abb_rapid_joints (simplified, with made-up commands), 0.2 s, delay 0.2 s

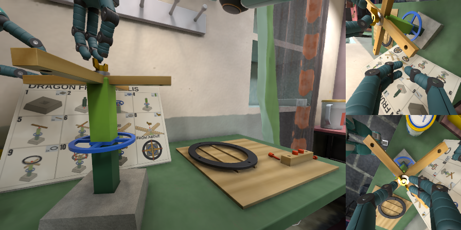R joints 118 54 -70 87 -67 105 -132, 460 -113 325, 0 0 -100, 97 26 0, 22, tips 0 -20 145, 12 19 146, -12 19 146. L joints 130 38 -123 57 1 66 102, 579 -22 291, -4 -67 -74, 5 74 -68, 3, tips 0 11 145, 12 -10 146, -12 -9 146. Torso joints 472. Base. Head -40 6. Camera 178 -59 230, 76 -64 -10, -64 -76 0
T_ROB_R: MoveAbsJ [118.2,53.6,-70.4,86.6,-66.9,105.2,-131.6], v10, fine, tool0;
T_ROB_R: g_MoveTo 22.2;
T_ROB_R: Set_thumb [0.0,-20.3,145.5];
T_ROB_R: Set_index [11.5,19.1,146.5];
T_ROB_R: Set_middle [-11.5,18.9,146.3];
T_ROB_L: MoveAbsJ [130.0,37.8,-123.3,56.7,1.3,65.5,102.2], v10, fine, tool0;
T_ROB_L: g_MoveTo 3.0;
T_ROB_L: Set_thumb [0.0,10.6,145.1];
T_ROB_L: Set_index [11.5,-9.5,146.3];
T_ROB_L: Set_middle [-11.5,-9.5,146.3];
Set_torso [471.5];
Set_base [0.0,0.0,0.0];
Set_head [-40.1,6.0];

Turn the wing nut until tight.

T_ROB_R: MoveAbsJ [118.5,54.7,-72.8,88.8,-66.8,102.1,-122.8], v50, fine, tool0;
T_ROB_R: Set_thumb [0.0,-20.0,145.4];
T_ROB_R: Set_index [11.5,18.7,146.6];
T_ROB_R: Set_middle [-11.5,18.6,146.2];
T_ROB_L: MoveAbsJ [130.5,38.1,-123.3,57.0,1.2,65.4,102.3], v10, fine, tool0;
T_ROB_L: g_MoveTo 3.4;
T_ROB_L: Set_thumb [0.0,10.9,145.2];
T_ROB_L: Set_index [11.5,-10.3,146.2];
T_ROB_L: Set_middle [-11.5,-10.3,146.2];
Set_torso [470.5];
Set_base [0.0,-0.2,0.0];
